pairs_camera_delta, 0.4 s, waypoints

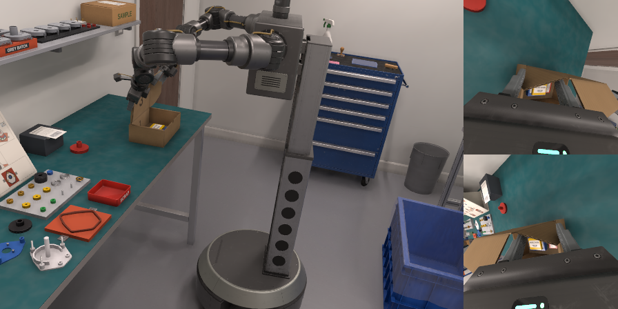R -353 -325 1953, -56 83 -3, 8 9 99, 60. L -403 -215 1711, -39 44 81, 23 -81 54, 60. Base. Camera 791, 11 -89 -44

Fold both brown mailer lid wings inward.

R: position x=+4 y=-23 z=+12 rotation rx=+1.6 ry=-12.6 rz=-6.3 | L: position x=-4 y=-7 z=-24 rotation rx=-1.5 ry=+12.4 rz=+6.1 grip=-1 | base forward=+0 left=+0 turn_left=+0.0
